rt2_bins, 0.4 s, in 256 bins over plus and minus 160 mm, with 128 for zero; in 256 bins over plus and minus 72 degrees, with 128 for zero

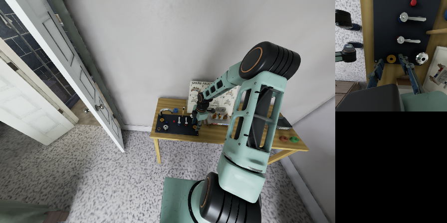R 503 -18 39, 0 1 -100, 94 35 0, 52. Base. Camera -2 143 739, 66 7 -75, 10 -99 0

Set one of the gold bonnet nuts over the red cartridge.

0 128 128 121 128 128 128 158 128 128 128
